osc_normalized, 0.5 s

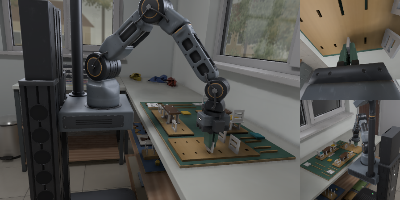R 416 -306 57, 0 0 -100, 100 0 0, 5. Base. Camera 49 -905 372, 23 94 -26, 97 -22 6

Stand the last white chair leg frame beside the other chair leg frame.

[-0.060, 0.534, 0.108, 0.000, 0.000, 0.000, 0.99, 0.000, 0.000, 0.000]
